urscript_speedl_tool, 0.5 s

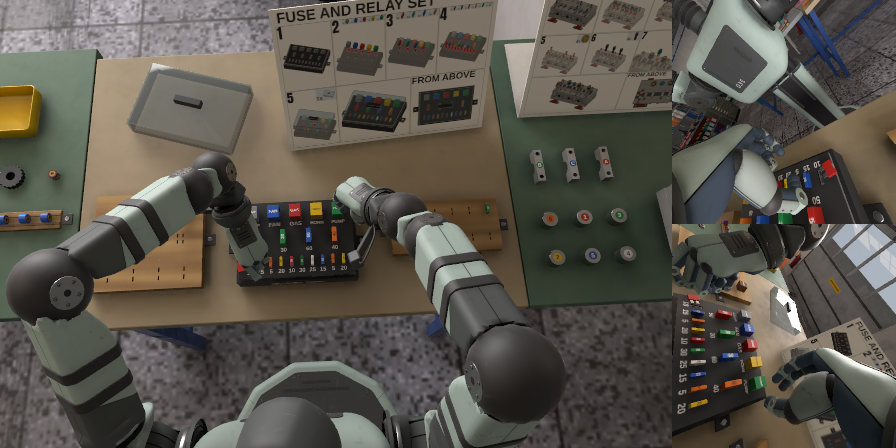R 22 884 306, 0 100 0, -61 0 79, 16, tips 12 25 104, 20 53 105, 5 53 105, -9 34 56. L -162 936 235, 0 100 -1, -47 1 88, 17, tips 14 -18 90, 14 -60 92, 5 -36 62, -8 -34 56. Base. Camera 1897, -1 95 31, 100 1 0

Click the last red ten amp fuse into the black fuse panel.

speedl(in_tool([0.000, 0.000, 0.000, 0.00, 0.00, 0.00]), a=5) # right
rq_move(204) # right
set_thumb([0.000, 0.000, 0.000]) # right
set_index([0.000, 0.000, 0.000]) # right
set_middle([0.000, 0.000, 0.000]) # right
set_ring([0.000, 0.000, 0.000]) # right
speedl(in_tool([0.022, 0.010, 0.038, 0.00, 0.00, 0.19]), a=5) # left
rq_move(200) # left
set_thumb([0.000, 0.000, 0.000]) # left
set_index([0.000, 0.000, 0.000]) # left
set_middle([0.000, 0.000, 0.000]) # left
set_ring([0.000, 0.000, 0.000]) # left
set_base([0.000, 0.000, 0.000])
